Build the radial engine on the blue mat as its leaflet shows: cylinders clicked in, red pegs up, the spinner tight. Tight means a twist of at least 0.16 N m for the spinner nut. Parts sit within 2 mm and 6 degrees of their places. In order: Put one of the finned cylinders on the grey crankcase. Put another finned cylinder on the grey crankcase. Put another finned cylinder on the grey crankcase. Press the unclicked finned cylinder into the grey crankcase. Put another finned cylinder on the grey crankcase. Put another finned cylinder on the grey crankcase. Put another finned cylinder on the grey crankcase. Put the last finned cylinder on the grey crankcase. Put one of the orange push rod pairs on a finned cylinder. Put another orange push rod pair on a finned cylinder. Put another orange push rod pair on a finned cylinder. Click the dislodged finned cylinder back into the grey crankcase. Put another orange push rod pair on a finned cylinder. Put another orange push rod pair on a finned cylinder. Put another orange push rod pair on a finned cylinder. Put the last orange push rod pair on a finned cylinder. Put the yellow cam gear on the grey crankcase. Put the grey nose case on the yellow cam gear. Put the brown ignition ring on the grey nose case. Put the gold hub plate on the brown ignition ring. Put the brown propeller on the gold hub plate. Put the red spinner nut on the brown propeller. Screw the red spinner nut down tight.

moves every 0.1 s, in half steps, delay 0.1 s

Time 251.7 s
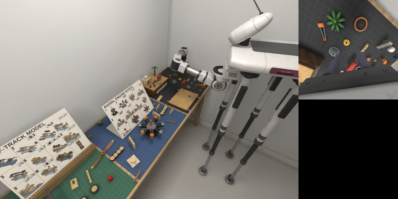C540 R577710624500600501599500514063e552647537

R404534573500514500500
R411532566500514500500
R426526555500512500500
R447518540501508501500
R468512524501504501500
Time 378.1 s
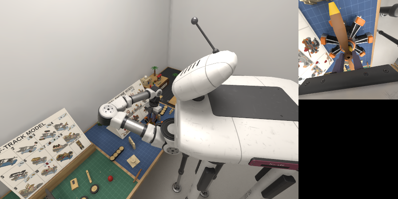C540 R495702433484596478580500441025e442632382

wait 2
R499500498
R498502496
hold
R501502497
hold
R502502499
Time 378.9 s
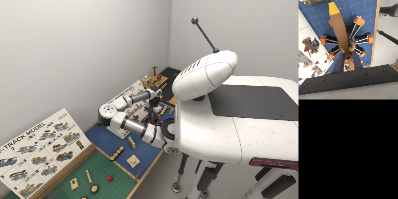C540 R495702433484596479580500441025e442632382

hold
R501502502
hold
R498502501
R496500500
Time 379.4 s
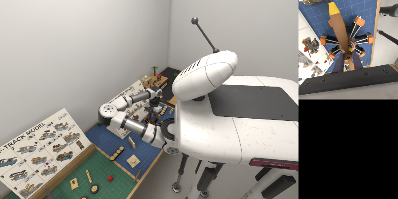C540 R495703433484596478580500441025e442632383

hold
R497500499
R499502498
R501504497
R499506498
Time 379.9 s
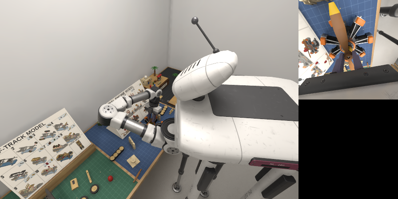C540 R495703433484596479580500441025e441632382

R499508498
R499510498
R499512498
R499512498
R499510498
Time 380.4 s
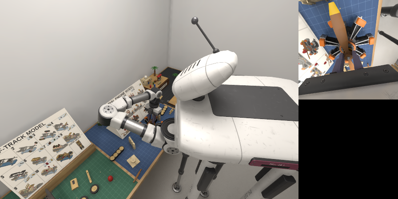C540 R495706433484596479580500441025e441633383

hold
hold
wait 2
R500502500
R500504500
R500506500
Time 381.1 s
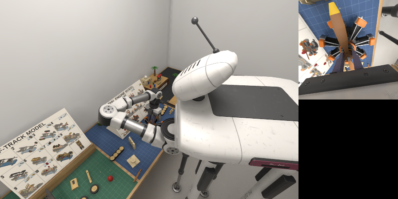C540 R495706433483596478580500441025e441633383

R500500500
hold
hold
hold
hold
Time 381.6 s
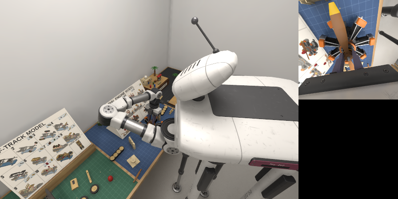C540 R495706433484596478580500441025e441633383

hold
R500500500500500500512
hold
hold
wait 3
R500494500
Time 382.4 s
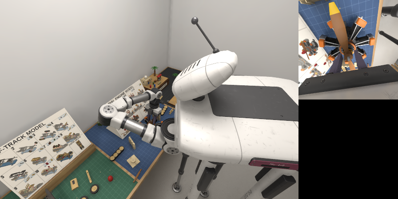C540 R495706433484596478580500441037e441633383

R499476498
R494458492500496500507
R479446472502486499500
R463454449504474498500
R446486424505462497500
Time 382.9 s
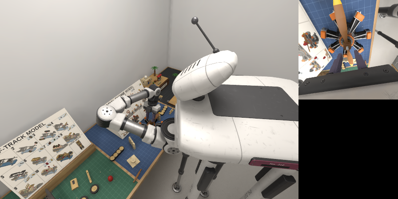C540 R491696427487597478586501449044e441629371

R435516412507454496500
R431528407509450495500
R433528406508450498500
R433528408508450498500
R432528409509452500500
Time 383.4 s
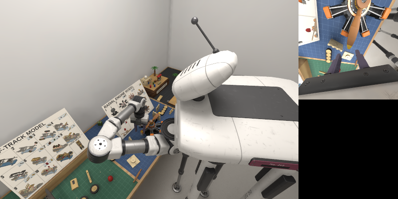C540 R473702402499599483600500492044e445636327

R429528408507452501500
R429526408507450501500
R430526410508450503500
R430528410506452504500
R427528409506452504500
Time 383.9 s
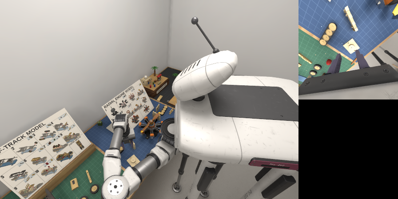C540 R454709377504600492593500537044e468645294

R427528409507450505500e582534436
R427528409507450505500
R432526414505454506500
R439522423503460505500
R450518440503468505500
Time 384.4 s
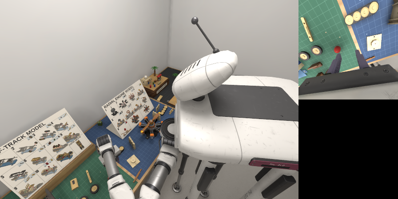C540 R435716353502600499568500573044e487653281

R467512461502478504500
R482506478501488502500
R491502491
hold
hold
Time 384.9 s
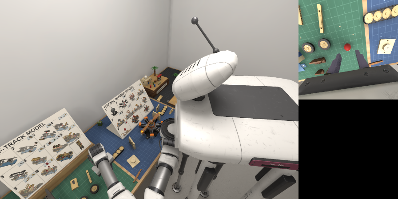C540 R430718347500600500560500580044e489654279

R500500500
hold
R500500500500498500500
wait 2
R501518497
R500538496
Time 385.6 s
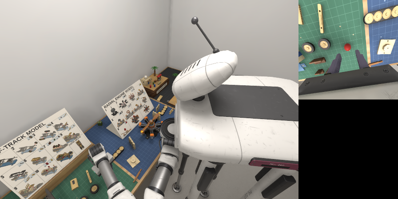C540 R430720347500600500559500581044e489655279

R500558496
R500570496
R501562497
R500546500
R500532500
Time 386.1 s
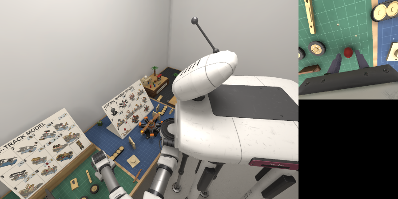C540 R430735346500600500559500581044e489662279

R500526500
R500514500
hold
hold
R500500500498500501494
hold
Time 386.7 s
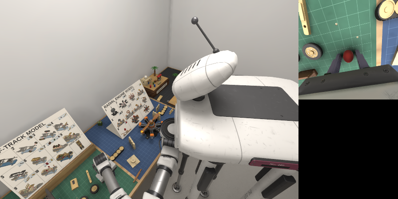C540 R430738346500600500559500581044e488664279

hold
hold
R500500500500500500494
hold
R500500500500500500494
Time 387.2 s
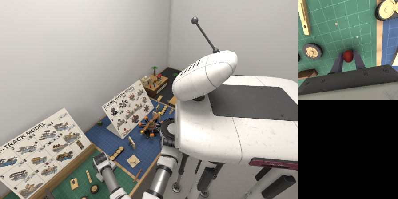C540 R430738346500600499559501581032e488664279

hold
R500496500500500500494
R500482500e504498496
R500460500
R500426500
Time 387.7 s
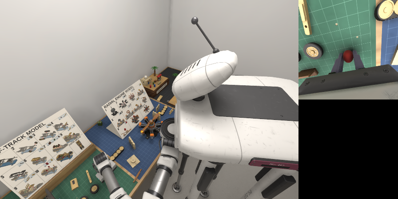C540 R430736346500600499559501581029e489662279

R504400504
R523400529502492499500
R543414554502484499500
R558430574500478500500
R565444584500476500500
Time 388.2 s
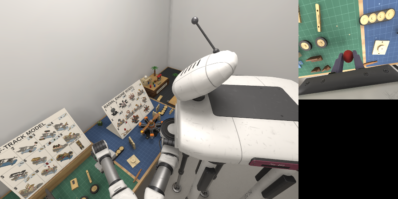C540 R436712354499600500552500585029e488649281

R567450589500474500500
R568452591501474497500
R568454591501474497500
R569458593502474499500
R570466594502474499500e431460571
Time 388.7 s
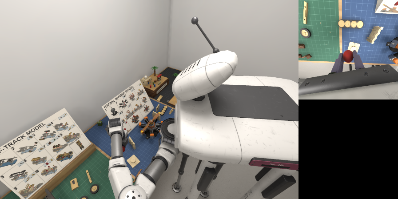C540 R455698379499600500531501595029e474634293

R571472596502474499500e412490583
R572480598502474499500e402502599
R575486599502474499500e404500616
R575492599502474499500e410502633
R573496600502474499500e422502647
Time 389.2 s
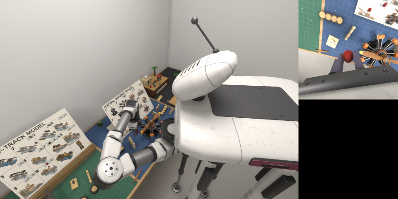C540 R477692408499600500505500600029e450632321

R572500598501474497500e437504655
R571502596500474500500e455498655
R562508583500476500500e469510639
R551516566502482499500e483514609
R528524537502490499500e492512560
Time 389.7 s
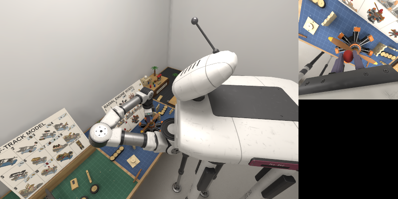C540 R493693429500600500484500599029e439633359

R508526512e496510522
R500516500
hold
hold
R500500500
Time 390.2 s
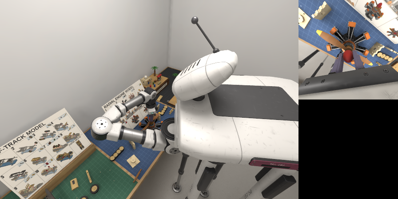C540 R495698433500600500482500598029e438634362

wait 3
R500502500
R501504502501500497500
R501508502
R500510500
R500510500
R500508500
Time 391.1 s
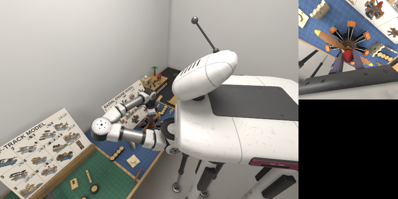C540 R495699433501600501482499598029e438635362

R500508500
R500510500
R500510500
R500508500
R500500500
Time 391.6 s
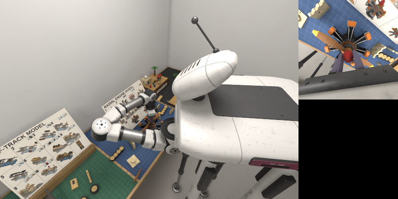C540 R495701433501600501482499598029e438636362

hold
hold
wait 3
R500500500502546499500
R500500500502592499500
R500500500503610501500e488546508
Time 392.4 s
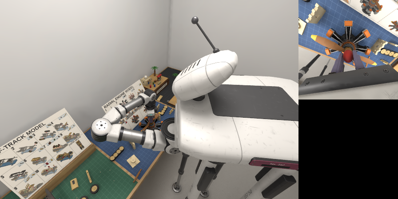C540 R495701433501600500525499597029e437639363

R500500500503612501500
R500500500503612501500
R500500500503612501500e492544506
R500500500504612498500
R499500498502612499500
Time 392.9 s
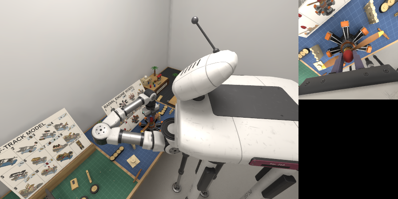C540 R495702433501600500596499527029e434651366

R499500498502612499500
R499500498502612499500
R499500498503612501500e498518501
R499500498503612501500e501500497
R499500498502612499500
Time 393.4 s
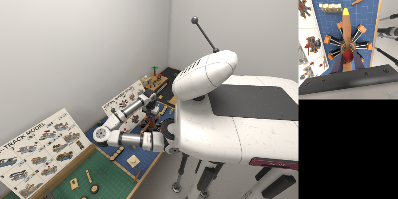C540 R496702433501600501571500430029e434656367

R499500498500612500500e499500498
R499500498501612502500e499492498
R499500498503612501500
R497500499503612501500e501498497
R497500499503612501500e503486496
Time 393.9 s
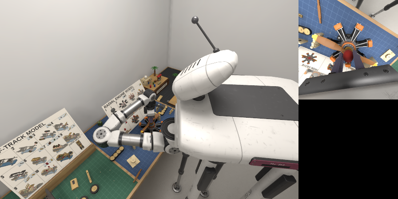C540 R496702433502600500475501403029e434657367

R497500499503612501500
R498500501503612501500e499502498
R500500500503612501500e501488497
R500500500504612500500
R500500500504612500500e499502494
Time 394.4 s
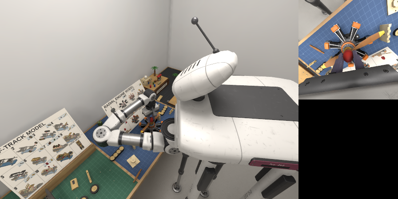C540 R495702433501600500407501464029e434657367

R500500500503612501500e500490496
R500500500503612501500
R500500500502604499500
R500500500502566499500
hold
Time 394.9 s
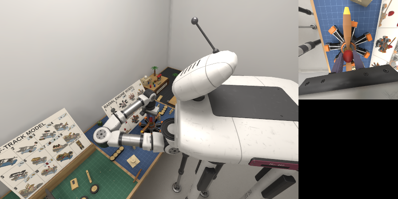C540 R495702433501600501415501552029e434660368

hold
hold
R500500500500500500510
hold
hold
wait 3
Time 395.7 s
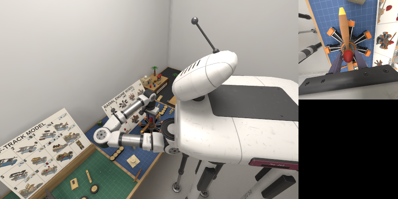C540 R495702433501600501415501552039e434660368

R500500500500476500500
R500500500500432500500
R499500498499402498500
R500500500499392498500
R500500500497390499500
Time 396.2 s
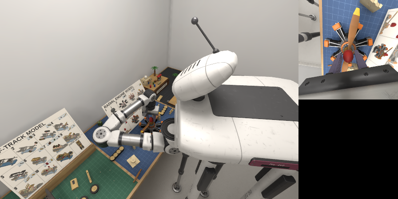C540 R495702433501600501400501491039e434654366

R500500500497390499500
R500500500499390498500
R500500500499390498500
R500498500497390499500
R500498500497390499500
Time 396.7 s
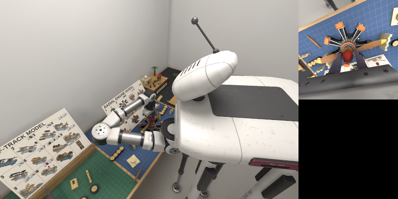C540 R495702433501600501447501415039e436644363

R500500500499390498500
R500500500500390500500
R500500500498392501500
R502500499497392499500e503488501
R500500500499390498500e499500498
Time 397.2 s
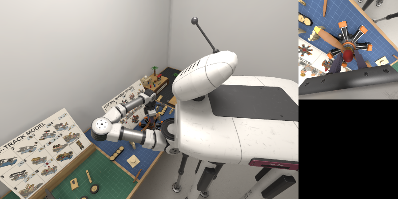C540 R495702433501600501545500411039e438634362

R501500502499390498500e499498498
R500500500499390498500e502500499
R500498500500390500500e500504500
R500500500498390501500e496508502
R500500500497390499500
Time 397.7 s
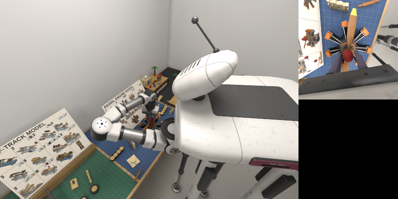C540 R495702433501600501600499503039e438635362

R500500500497390499500e500500500
R500498500500390500500e502498499
R500500500500392500500e498504501
R500500500497392499500e500496500
R500500500497390499500e496508502
